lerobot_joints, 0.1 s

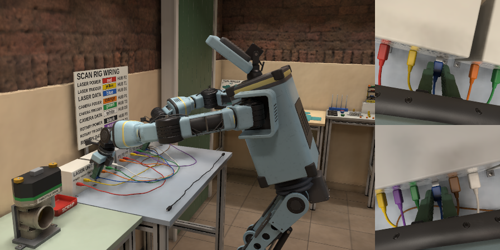R joints 109 6 -106 56 -106 60 -122, 690 -56 879, 42 0 -91, 0 -100 0, 16. L joints 104 44 -95 61 -100 54 -158, 692 398 879, 42 0 -91, 0 -100 0, 16. Torso joints 441. Base. Camera -213 1634 1454, 35 -91 -23, -93 -36 1
{"right_j1.pos": 108.8, "right_j2.pos": 6.3, "right_j3.pos": -105.7, "right_j4.pos": 55.6, "right_j5.pos": -105.8, "right_j6.pos": 59.7, "right_j7.pos": -122.1, "right_grip.pos": 14, "left_j1.pos": 103.8, "left_j2.pos": 43.9, "left_j3.pos": -94.6, "left_j4.pos": 61.4, "left_j5.pos": -99.6, "left_j6.pos": 54.3, "left_j7.pos": -158.2, "left_grip.pos": 14, "t1.pos": 441.1, "forward.pos": 0.0, "left.pos": 0.0, "turn_left.pos": 0.0}

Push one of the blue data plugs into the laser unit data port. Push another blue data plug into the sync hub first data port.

{"right_j1.pos": 108.3, "right_j2.pos": 5.1, "right_j3.pos": -105.2, "right_j4.pos": 52.4, "right_j5.pos": -105.0, "right_j6.pos": 59.4, "right_j7.pos": -124.5, "right_grip.pos": 0, "left_j1.pos": 103.6, "left_j2.pos": 42.2, "left_j3.pos": -94.2, "left_j4.pos": 58.3, "left_j5.pos": -98.8, "left_j6.pos": 54.3, "left_j7.pos": -160.0, "left_grip.pos": 0, "t1.pos": 441.1, "forward.pos": -0.1, "left.pos": 0.0, "turn_left.pos": 0.0}
